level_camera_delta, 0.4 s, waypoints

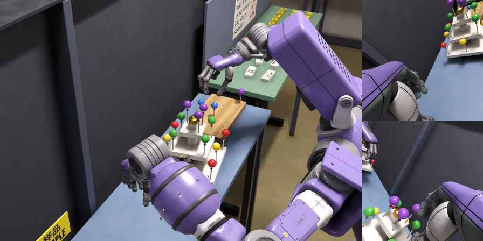R 109 704 1229, -28 95 -16, -93 -31 -21, 31, tips 15 24 125, 24 70 125, 7 70 125, -10 40 66. L -84 764 824, 0 100 0, 40 0 -91, 42, tips 15 -18 124, 24 -75 126, 6 -75 126, -10 -41 66. Camera 980, 1 55 83, 100 -2 0

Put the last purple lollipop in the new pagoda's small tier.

R557544634507500488497t500501500i500498500m500499500r500499500 L500500500500500500501t500500500i500500500m500500500r500500500
